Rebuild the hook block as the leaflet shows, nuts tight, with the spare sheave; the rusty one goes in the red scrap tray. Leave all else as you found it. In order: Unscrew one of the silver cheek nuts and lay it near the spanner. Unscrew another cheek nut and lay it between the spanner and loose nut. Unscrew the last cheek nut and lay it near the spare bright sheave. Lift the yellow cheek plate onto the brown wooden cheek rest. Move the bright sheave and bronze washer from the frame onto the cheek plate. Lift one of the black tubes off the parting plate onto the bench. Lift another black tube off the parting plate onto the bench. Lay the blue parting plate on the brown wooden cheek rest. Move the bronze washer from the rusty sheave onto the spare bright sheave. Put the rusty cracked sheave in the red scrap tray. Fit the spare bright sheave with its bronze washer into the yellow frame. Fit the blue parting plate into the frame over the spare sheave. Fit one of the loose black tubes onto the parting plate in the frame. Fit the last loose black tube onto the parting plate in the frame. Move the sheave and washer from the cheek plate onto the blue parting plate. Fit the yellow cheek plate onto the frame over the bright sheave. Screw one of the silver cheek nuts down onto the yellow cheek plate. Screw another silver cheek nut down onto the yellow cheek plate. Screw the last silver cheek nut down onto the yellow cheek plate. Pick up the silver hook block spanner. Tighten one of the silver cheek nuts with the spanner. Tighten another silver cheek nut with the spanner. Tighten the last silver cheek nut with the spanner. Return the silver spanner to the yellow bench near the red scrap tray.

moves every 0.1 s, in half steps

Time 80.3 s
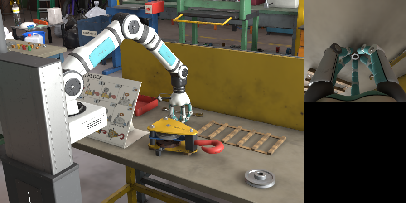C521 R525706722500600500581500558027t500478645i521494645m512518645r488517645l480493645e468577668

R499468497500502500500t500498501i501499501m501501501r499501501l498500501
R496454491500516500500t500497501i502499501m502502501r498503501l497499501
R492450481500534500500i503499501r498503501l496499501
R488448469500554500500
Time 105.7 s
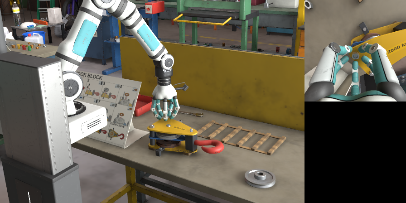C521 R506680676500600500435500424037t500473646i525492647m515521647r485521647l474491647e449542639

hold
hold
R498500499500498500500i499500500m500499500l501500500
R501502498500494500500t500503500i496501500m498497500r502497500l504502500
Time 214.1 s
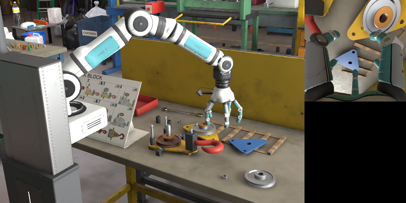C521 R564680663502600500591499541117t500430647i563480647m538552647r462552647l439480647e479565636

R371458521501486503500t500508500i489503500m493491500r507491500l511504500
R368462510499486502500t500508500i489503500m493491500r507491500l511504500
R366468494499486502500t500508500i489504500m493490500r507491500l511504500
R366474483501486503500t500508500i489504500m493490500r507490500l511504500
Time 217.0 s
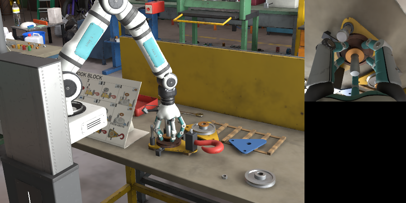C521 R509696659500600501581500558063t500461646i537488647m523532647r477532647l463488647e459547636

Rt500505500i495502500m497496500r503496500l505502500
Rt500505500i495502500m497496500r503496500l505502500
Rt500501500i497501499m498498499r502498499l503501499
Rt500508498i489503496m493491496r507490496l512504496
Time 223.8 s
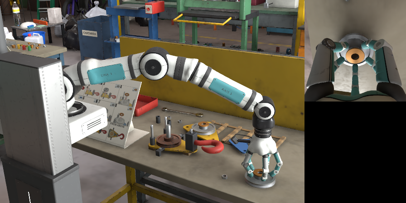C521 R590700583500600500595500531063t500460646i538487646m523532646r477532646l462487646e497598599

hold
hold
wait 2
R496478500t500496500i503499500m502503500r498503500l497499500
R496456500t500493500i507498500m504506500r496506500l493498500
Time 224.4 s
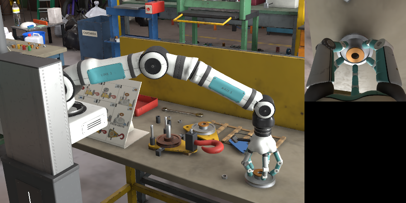C521 R590698583500600500595500531069t500458647i540487646m525534646r475534646l460487647e497597599

R489438507t500490500i509497500m506508500r494508500l490497500
R477434519502498501500t500489500i511496500m507509500r493509500l489497500
R455430540502494501500t500489500i511496500m507509500r493510500l489497500
R435436559499492502500t500488500i512496500m507510500r493510500l489497500
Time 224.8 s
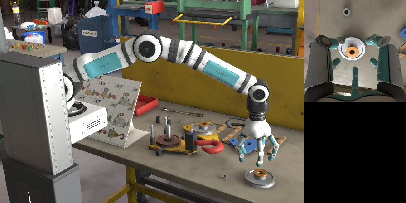C521 R583684589500600501594499534094t500444647i552483646m532544646r468544646l448483647e492583601

R416442573499492502500t500489500i512496500m507510500r493510500l489496500
R407452582500490500500t500489500i511497500m507510500r493510500l488496500
R404460587500490500500t500489500i511497500m507509500r493509500l489496500
R403466589501490503500
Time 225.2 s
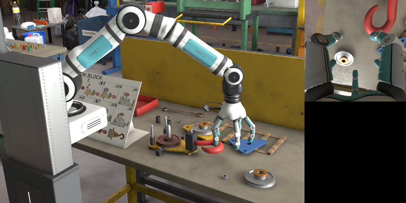C521 R564675607501600500592499540122t500430647i566479647m541556647r459556646l434479647e479560610

R400470589501490503500
R399474591502490501500
R399480591502488501500
R399484591501488503500r500501500
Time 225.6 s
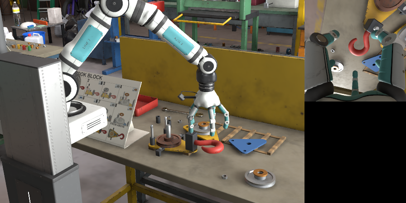C521 R543670627501600500588499548127t500428647i568478647m542558647r458558646l432478647e464547618

R399488591501490503500
R399490591502490501500
R402496590502488501500
R403502589502488501500
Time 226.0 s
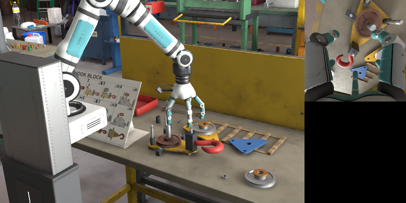C521 R521669646501600500584500555127t500428647i568478647m542558647r458558646l432478647e450539624

R413512579502492501500
R429522565502494501500
R455534540501494503500
R480546518
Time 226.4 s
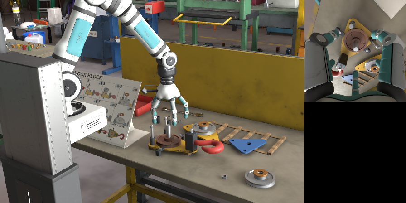C521 R508675658500600500581500559128t500428647i568478647m542558647r458558646l432478647e444537629

R495560504
R500568500
R500568500
R498566499
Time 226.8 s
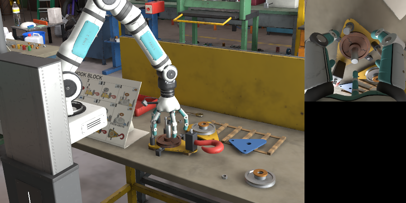C521 R508689659499600500581501559128t500428647i568478647m542558647r458558646l432478647e454543633

R499558497
R499548497
R498536499
R498526499
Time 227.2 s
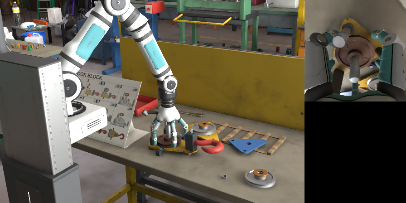C521 R508699659499600500581500559128t500428647i568478647m542558647r458558646l432478647e461548637

R498514499
hold
hold
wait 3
R501498498
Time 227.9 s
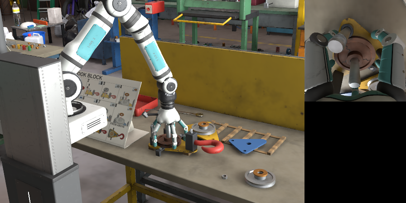C521 R508701659500600500581500559128t500428647i568478647m542558647r458558646l432478647e462550637

R501500498
hold
R499500497
R499498497
hold
Rt500502500i499500500m499499500r501499500l501500500
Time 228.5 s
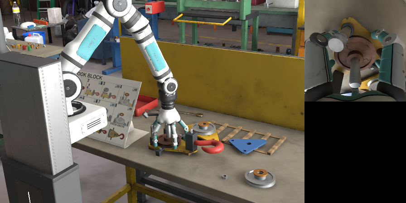C521 R509701659500600500581500559127t500428647i568478647m542558647r458558646l432478647e463550637

Rt500505500i496501500m497496500r503496500l504501500
Rt500508500i492502500m495494500r505493500l507503500
Rt500510500i490503500m494492500r506491500l510503500
Rt500509500i489504500m493491500r507490500l511504500
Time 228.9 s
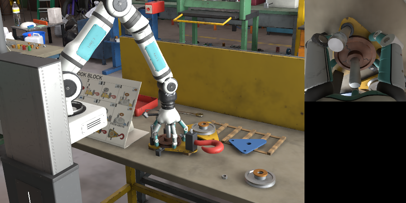C521 R509701659500600500581500559113t500436647i562480647m538552647r462552646l438480647e463550637

Ri489504500m494491500r506491500l511504500
Rt500501500i495502500m497496500r503496500l505502500
Rt500497500i495501500m497496500r503496500l504501500
Rt500508499i480506497m488484497r512483497l519506497
Rt500520497i466511492m479472492r521471492l533511492
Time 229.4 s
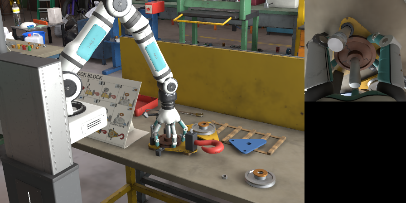C521 R509701659500600500581500559102t500439647i556481647m534547647r466546646l445482647e463550637

Rt500525496i461513489m477468489r524468489l538513489
Rr522470489
hold
hold
R498474499i463511489
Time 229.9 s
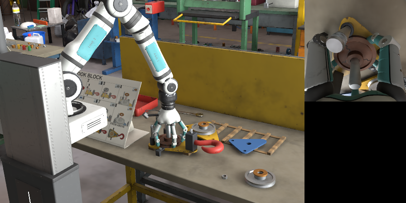C521 R509701659499600500581500559096t500441646i554483646m532544646r468544646l447482646e463550637

R498452499
R498438499
R498436499
R498428499
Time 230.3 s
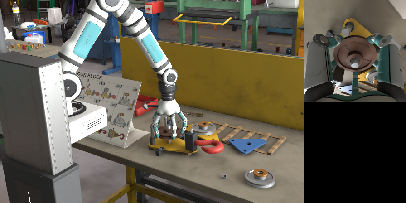C521 R509689659500600500581500559096t500441646i554482646m532544646r468544646l447482646e456544634

R498428499
R498430499
R497430501
R500418512
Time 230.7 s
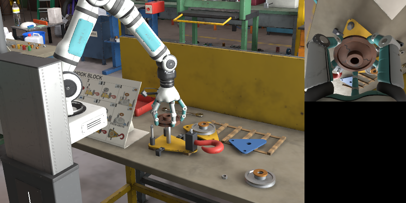C521 R508675659500600500581500559096t500441646i554482646m532544646r468544646l447482646e446538630

R501408529500498500500
R500410563500492500500
R496424596500490500500
R494450620500488500500
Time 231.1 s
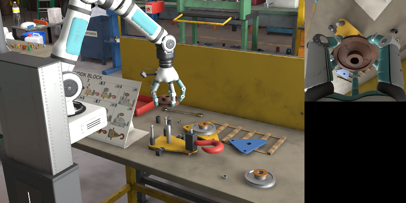C521 R508658675500600500578500563096t500441646i554482646m532544646r468544646l447482646e438535630

R489474631500486500500
R483494634500486500500
R476506633502486501500
R470516629503484499500
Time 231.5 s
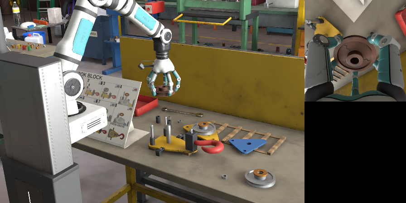C521 R504658704500600499571501571096t500441646i554482646m532544646r468544646l447482646e442540642

R465524628503484499500
R460530625503486499500i463510489l536511489
R455534622502486501500
R450538619502486501500
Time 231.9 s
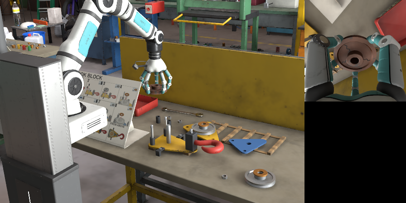C521 R495666731500600499562501578096t500440646i554482646m532544646r468544646l447482646e445549658

R446540614503486499500
R440542611503486499500
R437544609503486499500
R435546605503486499500
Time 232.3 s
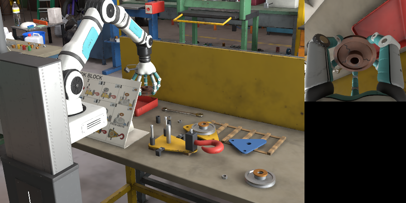C521 R482677755500600499554501584096t500440646i554482646m532544646r468544646l447482646e443562674

R430546601502486501500
R432544590502488501500
R440538576503490499500
R455526555503492499500
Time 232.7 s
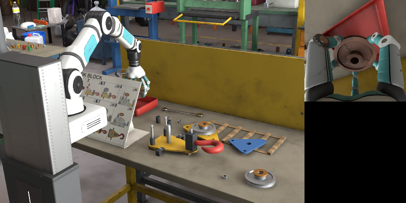C521 R468687774500600499547501588096t500440646i554482646m532544646r468544646l447482646e438577687

R471516534
R487504513503498502500
R496496502
hold
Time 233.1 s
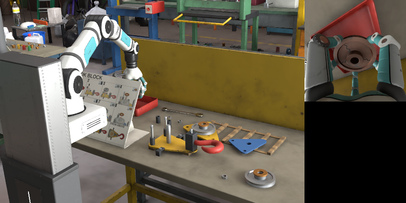C521 R465689778500600500545500589096t500440646i554482646m532544646r468544646l447482646e437581690

Ri462509489m479471490r520471490
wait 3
R502492497
hold
R502492497
hold
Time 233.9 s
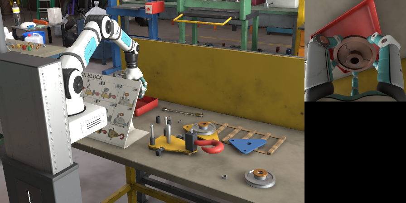C521 R466689778500600500545500589096t500440646i554482646m532544646r468544646l447482646e437581690

R500492496
hold
R500494496
R499508495
R499526495498502499500
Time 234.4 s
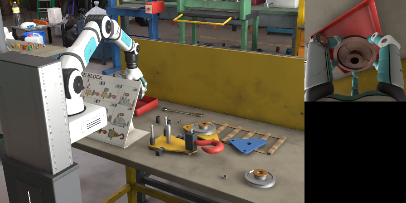C521 R466690777500600500545500589096t500440646i554482646m532544646r468544646l447482646e437581690

R499538495
R499538497
R500534496
R499528497
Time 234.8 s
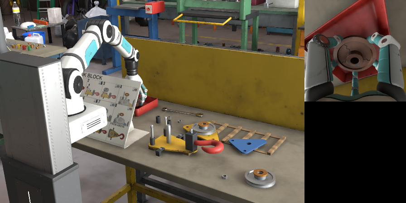C521 R465700777500600499546501589096t500440646i554482646m532544646r468544646l447482646e438587692

R500522496
R501514498
R501504498
hold
